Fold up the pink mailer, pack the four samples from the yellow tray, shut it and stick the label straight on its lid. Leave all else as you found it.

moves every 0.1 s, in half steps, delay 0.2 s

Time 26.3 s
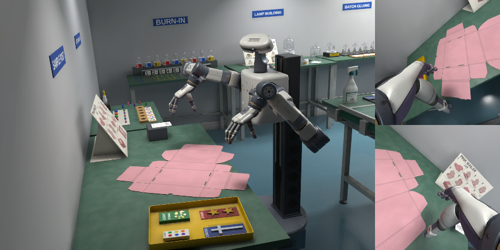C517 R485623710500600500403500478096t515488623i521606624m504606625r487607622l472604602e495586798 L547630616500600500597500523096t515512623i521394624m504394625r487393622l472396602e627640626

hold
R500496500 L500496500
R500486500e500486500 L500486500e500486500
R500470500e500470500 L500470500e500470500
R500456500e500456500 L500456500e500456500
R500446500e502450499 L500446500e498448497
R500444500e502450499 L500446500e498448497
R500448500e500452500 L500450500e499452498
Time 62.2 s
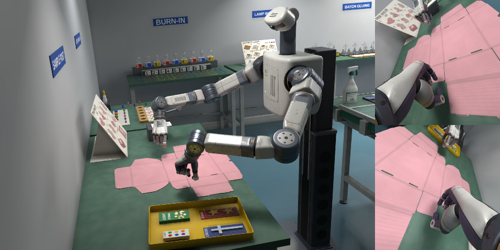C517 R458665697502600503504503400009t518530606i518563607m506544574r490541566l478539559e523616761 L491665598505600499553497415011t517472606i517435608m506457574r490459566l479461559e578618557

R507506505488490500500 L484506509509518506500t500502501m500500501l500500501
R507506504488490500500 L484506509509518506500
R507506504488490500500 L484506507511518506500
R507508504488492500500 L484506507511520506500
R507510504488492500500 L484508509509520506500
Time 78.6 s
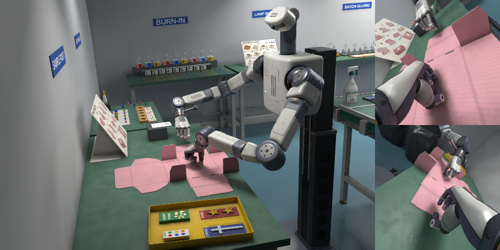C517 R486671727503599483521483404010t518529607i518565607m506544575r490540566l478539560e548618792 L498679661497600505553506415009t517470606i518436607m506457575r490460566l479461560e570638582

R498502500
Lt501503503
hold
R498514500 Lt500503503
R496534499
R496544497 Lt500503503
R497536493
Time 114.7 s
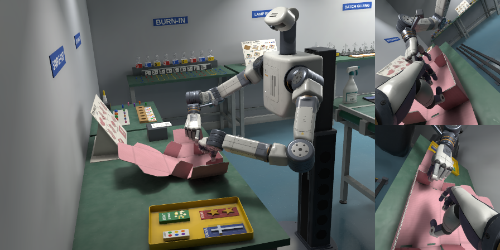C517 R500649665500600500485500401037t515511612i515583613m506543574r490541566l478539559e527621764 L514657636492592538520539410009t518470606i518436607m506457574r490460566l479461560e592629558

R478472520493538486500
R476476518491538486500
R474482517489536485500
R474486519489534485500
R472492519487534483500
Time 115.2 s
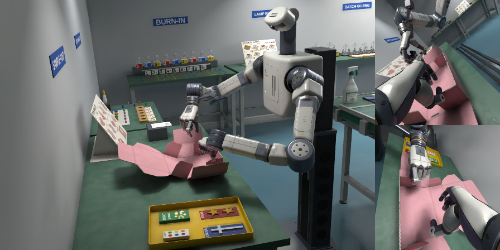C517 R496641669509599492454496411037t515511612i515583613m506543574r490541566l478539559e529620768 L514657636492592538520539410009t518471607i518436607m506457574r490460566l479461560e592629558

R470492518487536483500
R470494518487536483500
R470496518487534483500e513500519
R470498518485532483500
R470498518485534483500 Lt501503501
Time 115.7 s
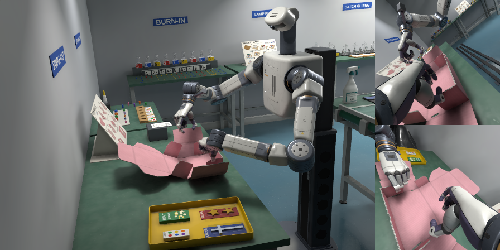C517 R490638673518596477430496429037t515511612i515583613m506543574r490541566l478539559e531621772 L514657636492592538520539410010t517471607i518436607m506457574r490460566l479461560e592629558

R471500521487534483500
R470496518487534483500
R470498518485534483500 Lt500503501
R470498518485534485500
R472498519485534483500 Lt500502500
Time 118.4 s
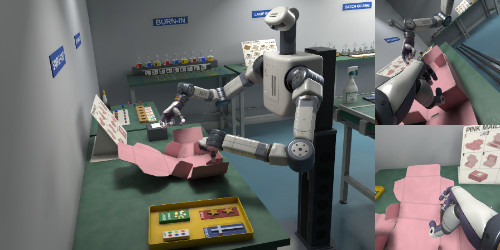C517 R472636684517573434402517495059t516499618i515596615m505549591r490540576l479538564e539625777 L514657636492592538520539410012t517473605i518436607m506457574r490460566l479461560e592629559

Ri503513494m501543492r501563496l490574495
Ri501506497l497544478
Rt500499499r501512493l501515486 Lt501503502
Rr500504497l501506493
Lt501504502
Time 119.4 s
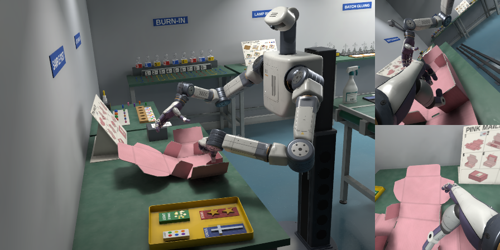C517 R472636684516573434402517495096t515468610i521625611m504625613r487625609l471621588e539625777 L514657636491592538520539410015t517476605i518436607m506457574r490460566l479461560e592629559

R500530498i500494504m500495503r500494504l500495504
R498528500t500504502i500495502m500496502r500495502l500497502
R500528498t500505503i500498501r500498501
R502530498t500503501i500497501m500499500
R502530498t500502500i500495502m500497501
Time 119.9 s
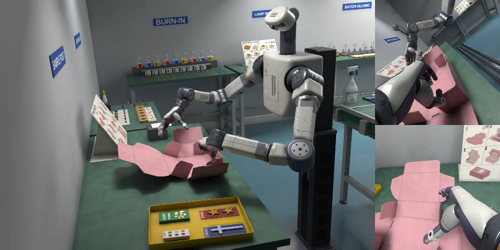C517 R472643683517573434402517495096t515480619i521611621m504611622r488611619l472608600e541628777 L514657636492592538519538410016t517477605i518436607m506457574r490460566l479461560e592629559

R502528498t500501501i500500501m500500501
R505528497t500504502i500499500m499500500
R507528497t500513504i500495501m500497500
R507528497t500501500i500501499m500501500
R506528499m500501500 Lt502503501
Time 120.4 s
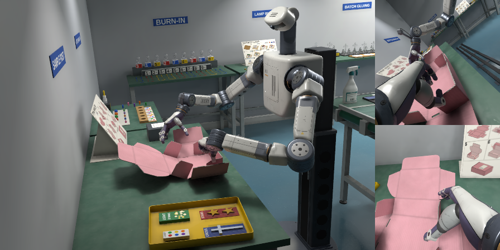C517 R472650683517573434402518495096t515484621i521608623m504609624r488610620l472607600e543630776 L514657636492592538519538410016t517477605i518436607m506457574r490460566l479461560e592629559

R511524496i500504499
R516518493
R524506493t500499500
R531496496
R540486504
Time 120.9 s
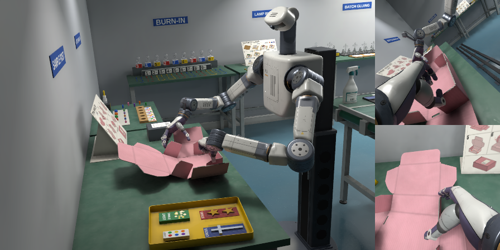C517 R475655682516573434402517495096t515486621i521609622m504609624r488610620l472607600e546633776 L514657636492592538519538410016t517477605i518436607m506457574r490460566l479461560e592629559

R545484507
R551486510m501499501 Lt503503501
R551492510i499498501e524492531
R551498510i499497501e526492532
R549502510m501498500e527494528
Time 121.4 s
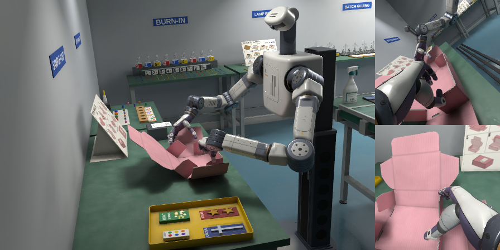C517 R486653683516573434402517495096t515485621i522611622m504611624r488610620l472607600e552632783 L514657636491592538519539410016t518477605i518436607m506457574r490460566l479461560e592629559

R547506507i498496501e528496524
R544510507
R536512505m500498500
R529514506500500500500
R522520504500500512500i497497501m500498501
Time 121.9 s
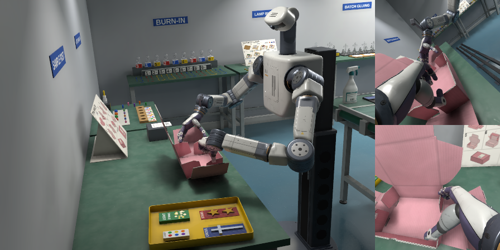C517 R496653685516573434402517495096t515485621i522609622m504610624r488610620l472607600e557631787 L514657636491592537519538410016t518477605i518436607m506457574r490460566l479461560e592629558

R516528503499500524500
R512532502498500530500m501499501
R508532502498500528500
R504526501500500518500 Lt501503501
R498518498500500510500t494502501
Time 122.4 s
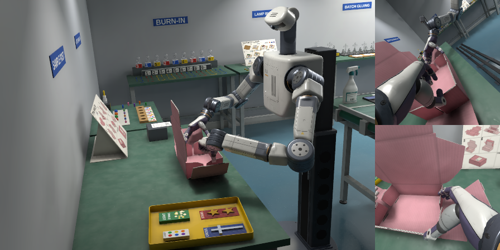C517 R501657686506574433400503495096t519484621i522608623m503609624r488610620l472607600e566633790 L514657636491592537519538410016t518477605i518436607m506457574r490460566l479461560e592629558

Rt497502501i496498501
Rt497503501m501500500
Rt497505501i495498500
Rt498506501 Lt501503501
Rt498505501i495499500
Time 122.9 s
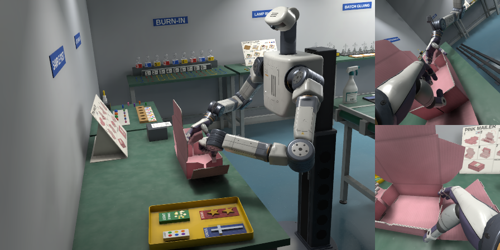C517 R502659686499574433400494494096t515482621i522608623m503609624r488610620l472607600e570635791 L514657636491592538519539410016t518477605i518436607m506457574r490460566l479461560e592629559

Rt498504501m502500500 L500506500
L500494500
R494508501i495498500m502500499 L500478500t501503501
L498454500502500500500t500499501
Ri494498500m503500500 L497440485500500500500t499493500e490470480
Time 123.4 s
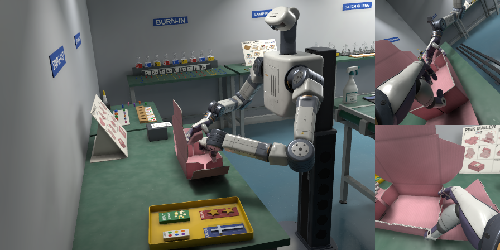C517 R502659686499574433400494494096t515485621i522609623m503609624r488610620l472607600e571635791 L515657636492592538519538410018t519479606i518436607m506457574r490460566l479461560e592629558

L493442445492500498500t499491500
L490452408485500495500
Rt498502500 L486458387483500494500
L486460385481502494500
L486460387480502496500
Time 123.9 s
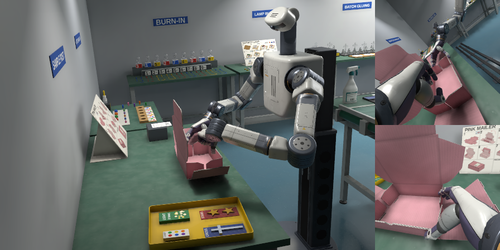C517 R502659686499574433400494494096t515486622i522609622m503610623r488610620l472607600e570635791 L514645627492594534520534408011t518472606i518436607m506457574r490460566l479461560e591622553

Rt499500500i495499500m503501500r500499501l500499501 L489466404482500496500
Rt500503501i498498500m501499500r500495502l500496503 L491480443
Rt500507502i499496501m501498500 L496494481
Rt500509503
Rt500509503i499496502r500499500
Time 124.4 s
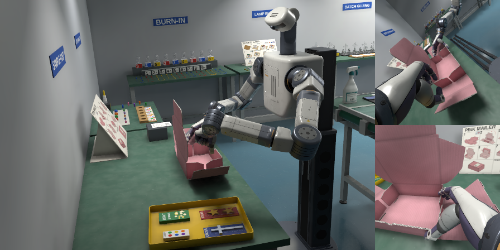C517 R502659686499574433400493494096t515485621i522609622m503609623r488608621l472606601e571635791 L512636602495598521521521404010t518471606i518436607m506457574r490460566l479461560e591612548

Rt500509502
Rt500508502
Li500499501
Rt499510503i498493502m500492502r500494500l500496502 Lt500502504i499495507m500500505r500500501
Rm500492503 Lt500513514i498483516m499498520r500502512l501501504
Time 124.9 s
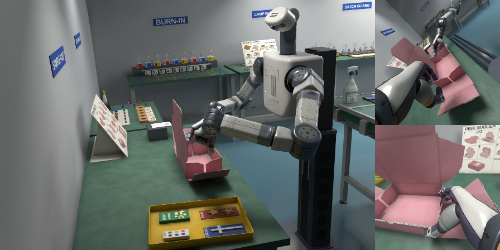C517 R502660687499574433400494494096t516490623i523606624m504609623r488605622l472603603e570635791 L512636602495598520521521404010t518471606i518436607m506457574r490460566l479461560e591612548

Rt499511503i498494502m501491502r500494500l500496502 Lt499527518i501469516m498478542r499492537l501499526
Lt499535512i503467508m498445544r496459553l497476546
Rt499509502i498496501m501495501r500497500l500497501 Lt499528502i505479500m499447527r498433539l491442538
Lt498515498i503491498m500465507r499449516l492441515
Lm500483499l497460495
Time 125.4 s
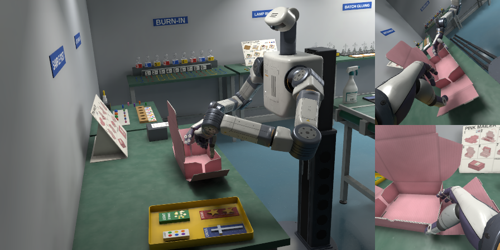C517 R502660687500574433400495494091t516495625i522599626m503602625r488598622l472598605e570635791 L512636602495598520521521404064t517497625i518403626m504434618r489450607l479459589e591612548

Lm500491500r500490498
hold
Rt499503501i499500500m501498500 L499506494t500494501i500510501m500509500r500505499l500503502
Rt499501500i499501499 L503520476t500488502i500517502m500512500r500511500l500507504
Rt499500500i499502499m501499500 L507534456502500500500t500485501i500515501m500511500r500512500
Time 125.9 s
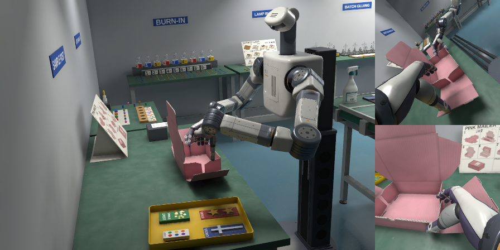C517 R502660687500574433400495494086t516498626i522596627m503601626r488596622l472596606e570635791 L512636602495598520521521404096t515512623i521394624m504394625r487394622l472397603e591612548

Rt499500500i499503499 L511544445t499488500i500513500m500512500r500512500l501509504
Rt499500500 L512546441t499490500i500511500m500512500r500512500l501510503
Ri499503500m500499500 L511546443502500500500t500489500i500505500m500512500r500511500l500511502
Rt501500500 L511544443t500495500i500504500m500505500r500505500l500506501e522496494
Rm500499500 L509544445502500500500t500497500m500504500r500504500l500504500
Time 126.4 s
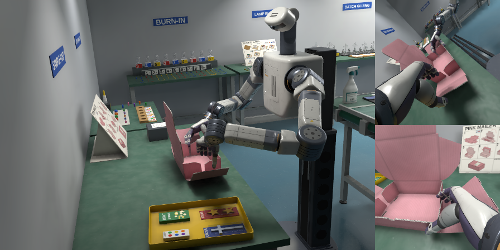C517 R501660686499574433400494494090t515494625i522597626m504601625r488596622l472596606e570635791 L513643593495598522520522405064t515494625i521417625m504413625r488413622l473409609e596612547

Rt500501500 L509548447504500501500t500498500r500502500l500503500
Rt500501500 L507556463508500502500t500494500i500503500m500503500
Rm501499500 L504564482510500502500t500498500i501500500m500501500
L496564507514500503500t500494499i500504499m500502499
L493558523514500503500t500501500i500499500m500499500
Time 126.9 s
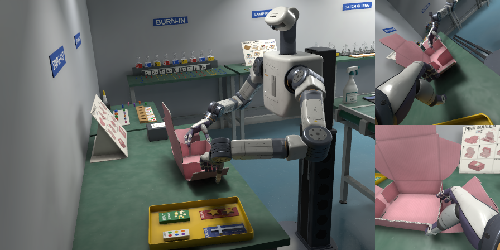C517 R501660687499574433400494494093t515492624i523599627m503601625r488596622l472596606e571635791 L516655581494597525520526406050t515486625i521421625m504421625r488420622l472418609e600614546

L494536521510500502500t500502500m500499500
Ri498502499
hold
L500500500
hold
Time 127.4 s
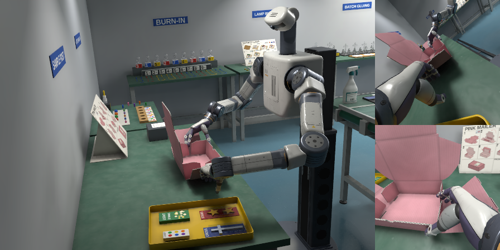C517 R501660687499574433400494494093t515492624i523599626m503601625r488596622l472596606e571635791 L515665584493594534520534408049t515485625i521421625m504421625r488420622l472418609e600620550

hold
hold
L500500500
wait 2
L499496504502500500500
L494470519508498502500
L488442538516494503500
L482428558520494504500e500498498
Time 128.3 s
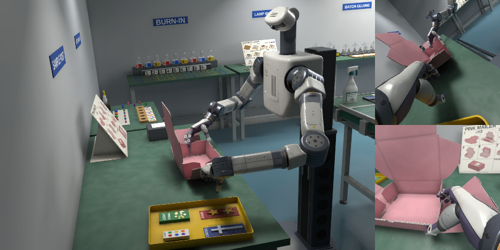C517 R501660687499574433400494494094t515492624i523599626m503602625r488596622l472596606e571635791 L516665584493594534520535408050t515486625i521421625m504421625r488420622l472418609e600620550

L480434571520496504500e491502502
L477446583518500504500e482508509
L476458591512500502500
L477470595504500501500
L477480595496500499500
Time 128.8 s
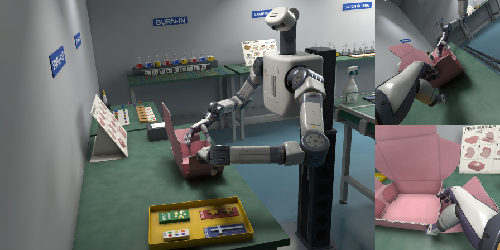C517 R501660686499574433400494494094t515492624i523599626m503602625r488596622l472596606e571635791 L511649600489588547521548415050t515486625i521421625m504421625r488420622l472418609e598621551

L477492595490500498500
L476504591486500497500
L482516572488500498500
L486524550490500498500i500499500
L492534531494500499500
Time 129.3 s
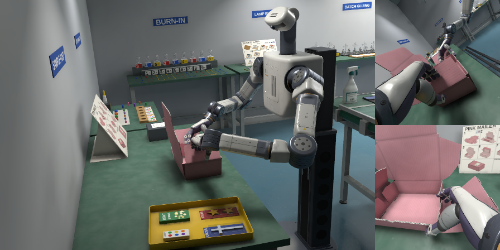C517 R501660686499574433400494494094t515492624i523599626m503602625r488596622l472596606e571635791 L506647621490590543522544413050t515486625i521422625m504421625r488420622l472418609e590623555

L493540525496500499500i500498500e489510512
L496546518496500499500
L496546511492500498500
L499532506
L498516502i500501500
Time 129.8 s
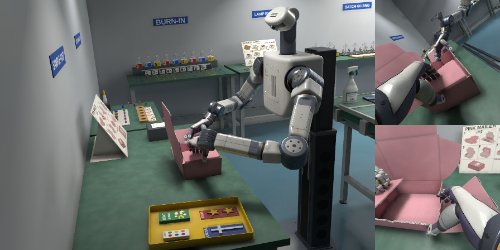C517 R501660686499574433400494494094t515492624i523600626m503602625r488596622l472596606e571635791 L504655629491592537522538410050t515486625i521420625m504422625r488420622l472418609e585626559

Lm500499501
hold
hold
L500510500t500495500i500505500r500505500l500504500
L500520498
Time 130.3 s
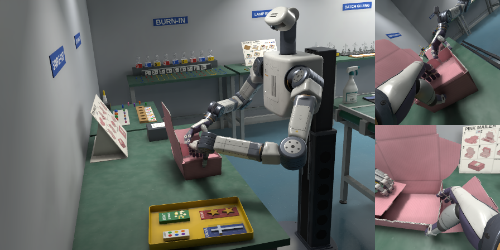C517 R501660687499574433400494494094t515492624i523600626m503602625r488596622l472596606e571635791 L504658630491593535522536410051t515486625i521421625m504420626r488420622l472418609e585627559

L501528496498500500500t500495500i501500500r500505500l500504500
L499528496496500499500i500502500m500502500r500503500l500503500
L499526496494500499500t501494499i500504500m500503499
L499522494495500497500
L499518494495500497500t500494499i500505500m500503500r500502500l500503500
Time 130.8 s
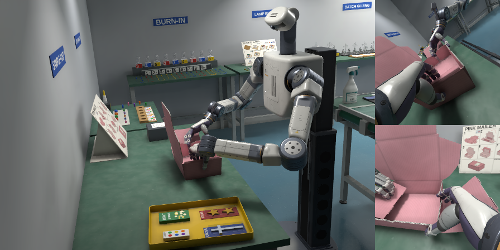C517 R501660687499574433400494494094t515492624i523600626m503602625r488596622l472596606e571635791 L504663629492594534522535409042t515480624i521424625m504421626r488426622l472424609e586628560

L501516494494500499500m500503500l500503500
L501516496492500498500t500496500i500504500m500503500l500503500
L501514494490500498500t500495499i500505499m500503499r500502500l500503500
L499514494490500498500t500494499i500507499m500503500
L500512492492500498500t500494499i500508499m500503500l500502500
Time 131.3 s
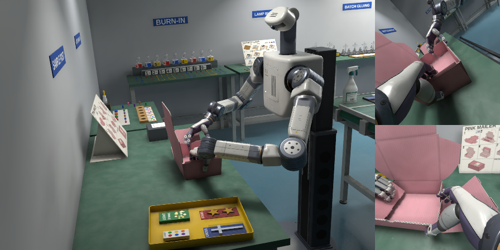C517 R501660687499574433400494494094t515492624i523599626m503602625r488596622l472596606e571635791 L505666628493595529523530407033t515474624i521426626m504425625r488427622l472428609e585628560

L500512490495500497500t500494499m500504500r500503499l500502500
L500512490495500497500t500494498i499509498m500504499
Lt501494499i499510498m500505499r500504499
Lt501494499i499511498m500506499l501502500
Lt501494499i500511498
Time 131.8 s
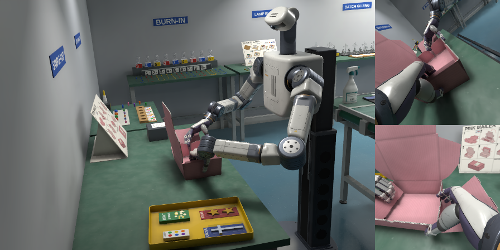C517 R501660687499574433400494495094t516492624i523599626m503602625r488596622l472596606e571635791 L505667627494597525523525406024t515468622i521429625m504428625r488429621l472430609e585627560

Lt501492498i500511498m500505499r500503499l500502500
Lt501490497i500512497m500506498r500503499l500502500
L501506494t501489497i500512497
Li499512497
hold
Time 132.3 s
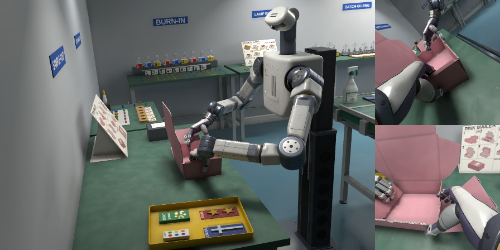C517 R501660687499574433400494495094t516492624i523599626m503602625r488596622l472596606e570635791 L505668627494597524523525406021t516466622i521431625m504430625r487430621l472432609e584627560

Lt501488496i499514497m500506499r500503500l500502500
L498504498t501486495m500507498
L496502497t502485495i500515496m500507498r501503500l500503499
Lt502483494i500516496m500507498r501504499
Lt502482494m500508498
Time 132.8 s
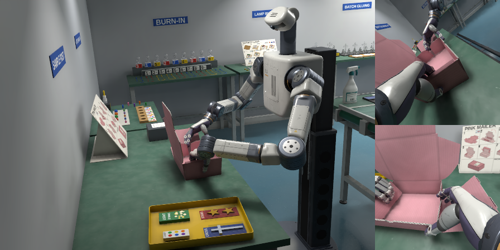C517 R501660687499574433400494495094t516492624i523599626m503602625r488596622l472596606e570635790 L505668626494597524523525406019t515465622i521432625m504431625r487431621l472433610e585627560

L499504496t502480493i499517495r500504499
Lt502479492i499517495m501508498
Lt502478491i499518494m501509497
hold
Lt502476490i499519493r500504499
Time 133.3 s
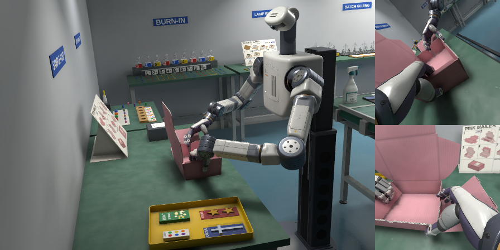C517 R501660687499574433400494495094t516492624i523599626m503602625r488596622l472596606e570635790 L505668626495597524523524406017t516464622i521433625m504433625r488433621l472434609e584627560

hold
hold
R498498500l501498501
R498492500t499499500i498503499m501500500r500502500l501501500 Lt502481493i500516495m500508497
R498482498t500495498i498507497m501505499r500510499l500508496 Lt501485494i500514496m500507497r500503500
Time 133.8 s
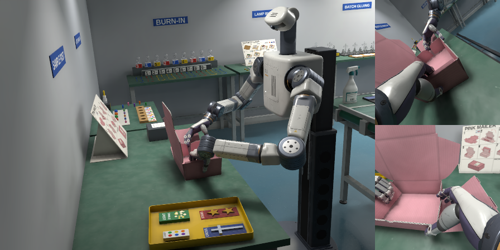C517 R501660687499574433400494495094t516492624i523599626m503602625r488596622l472596606e570635790 L505668626495597524523524406016t515464622i520434625m504433625r487433621l472434609e584627560

R500472498t500491496i499511496m501509498r500515497l500510495 Lt501488496i500512497m500506498
R500454498t500492496i499510496m501508498r500513497l499511493 Lt500490497m500505498
R500442500 Lt500491497i500511497
R498454500m500502499l500504497 L499504496t500491497l500501500
Rl500502498 Lt500492497i500510497m500504498
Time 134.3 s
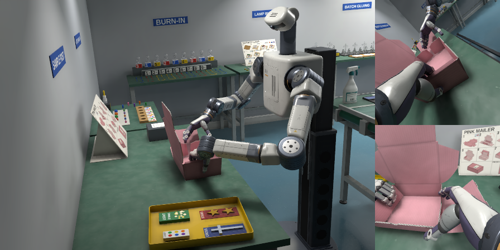C517 R501653687499574433400494495096t515484620i521611622m504611623r488611619l472606601e569634791 L505668626495597524523524406017t515465623i521434625m504433625r487434622l472434609e584627560

Lt500492498
R500500498l499502498 Lt500493498
Rl499502498 Li500509498
Rt505503502i501502499l500501499
Rt532522504i502510494m500507499r500503499l499503498
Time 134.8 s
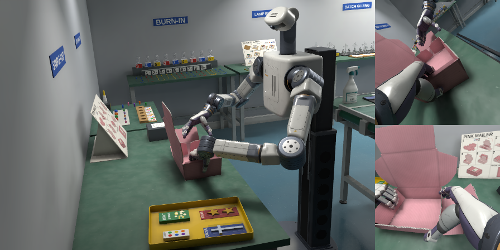C517 R501649687500574433400495495096t515482620i521612621m504612622r488612619l473606601e566632791 L505668626494597524523525406017t515466623i521434625m504433625r487434621l472434609e584627560

Rt556554493i503517490m500518496r498511495l497505497
Rt554582472i504525481m500529489r497517491l492512491
Rt517592455i504519485m500528485r496522487l490513489
Rt483571461m500520487r497517488l491512487
Rt475538479i501506493m500511491r498510491
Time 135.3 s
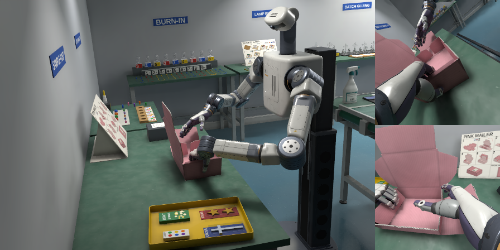C517 R501649687500574433400495495072t580549605i525634606m504637615r485627612l468612597e566632791 L505668626494597524523525406017t516466623i522434626m504433625r487434622l472434609e584627560

Rt485512495i500496503m500503497r499504496
Rt497496506i498458520m500476516r500492506l499502498
Rt498484515i495413505m501419518r503446519l502479513
Rt490474521i495412461m501394478r506404493l511435510
Rt478473518i497449445m501423441r506414452l516420477
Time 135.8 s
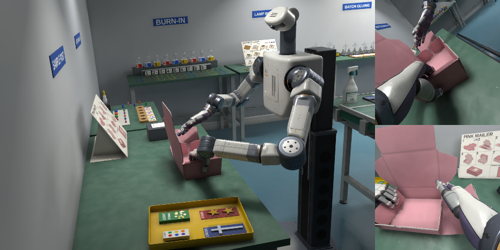C517 R501649687500574433400495495011t558599580i525613616m504635617r483634607l461619590e566632791 L505668626494597524523525406017t516466623i522434626m504433625r487434622l472434609e584627560

Rt481480511r503455444l512446452
Rl507483458
Rt496496501i500500497m500500494l503501482
Rt499497501r500501494l501501495
R499498494505496505500t499498501
